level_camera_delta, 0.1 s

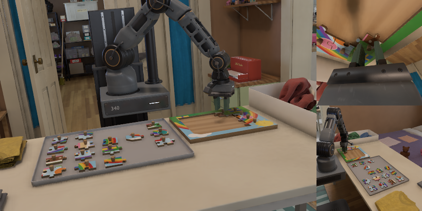R 229 377 1287, 1 100 2, -87 0 50, 27. Base. Camera 424, -2 26 96, 100 9 0

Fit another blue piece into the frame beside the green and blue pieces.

R470482480500497500500 B500500500
